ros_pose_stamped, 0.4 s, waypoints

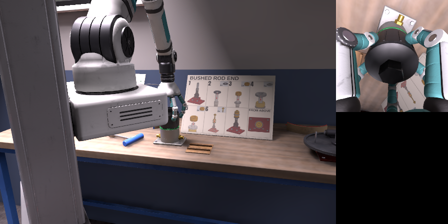R 430 395 945, 0 0 -100, 98 21 0, 81, tips 0 -49 146, 46 -15 146, 28 39 147, -28 40 146, -47 -15 147. Camera -113 -629 1268, 45 86 -26, 88 -47 -4
pose: {position: {x: 0.4296, y: 0.3954, z: 0.9448}, orientation: {x: 0.629, y: 0.777, z: -0.001, w: 0.001}}
gripper: {position: 0.0810}
thumb: {thumb_x: 0.0000, thumb_y: -0.0485, thumb_z: 0.1464}
index: {index_x: 0.0456, index_y: -0.0149, index_z: 0.1464}
middle: {middle_x: 0.0283, middle_y: 0.0391, middle_z: 0.1465}
ring: {ring_x: -0.0283, ring_y: 0.0397, ring_z: 0.1464}
little: {little_x: -0.0466, little_y: -0.0151, little_z: 0.1465}

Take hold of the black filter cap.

pose: {position: {x: 0.4298, y: 0.3947, z: 0.9465}, orientation: {x: 0.891, y: 0.453, z: -0.001, w: -0.001}}
gripper: {position: 0.0662}
thumb: {thumb_x: 0.0000, thumb_y: -0.0353, thumb_z: 0.1437}
index: {index_x: 0.0266, index_y: -0.0081, index_z: 0.1414}
middle: {middle_x: 0.0157, middle_y: 0.0240, middle_z: 0.1416}
ring: {ring_x: -0.0189, ring_y: 0.0231, ring_z: 0.1414}
little: {little_x: -0.0287, little_y: -0.0105, little_z: 0.1415}
